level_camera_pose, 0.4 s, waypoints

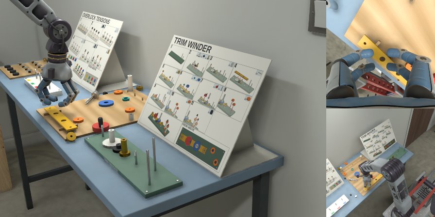R -374 470 1332, -13 99 -1, 97 12 -22, 26, tips 18 -21 130, 18 21 130, -18 21 130, -18 -21 130. Base. Camera 1335, -2 35 94, 100 4 0
R407617583487599499597512478026t500500500i500500500m500500500r500500500 B500500500

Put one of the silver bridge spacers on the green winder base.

R385618612500597476600500501026
